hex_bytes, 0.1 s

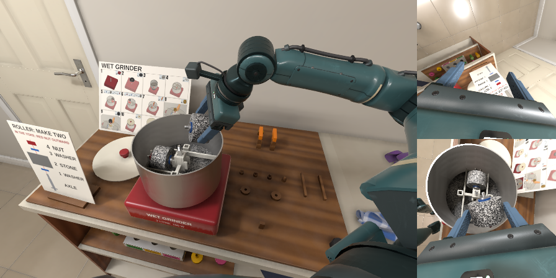R -16 300 394, -47 85 25, -8 -32 94, 73. L -477 216 97, -29 90 33, -65 -44 62, 96. Base. Camera 1432, 0 66 75, 100 0 0

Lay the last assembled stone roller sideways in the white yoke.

7E87A98898A072292F6D2800800800800800800218800800800
